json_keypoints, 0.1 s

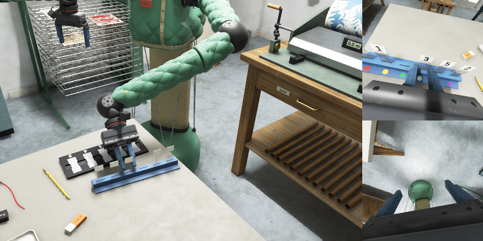R 615 -182 241, 0 0 -100, 0 -100 0, 110. L 1036 239 43, 60 54 -59, 67 -74 0, 25. Camera 1709 589 717, -80 -22 -56, -29 96 4
{"right": {"points": [615.6, -182.1, 361.3, 615.4, -117.1, 241.3, 615.4, -247.1, 241.3]}, "left": {"points": [964.6, 174.1, 113.8, 1051.7, 222.7, 43.4, 1021.2, 256.1, 43.2]}}

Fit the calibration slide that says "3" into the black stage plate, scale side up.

{"right": {"points": [615.3, -182.0, 361.4, 615.2, -117.1, 241.3, 615.2, -247.1, 241.5]}, "left": {"points": [964.8, 174.1, 121.6, 1050.0, 224.7, 51.2, 1023.2, 254.1, 51.1]}}
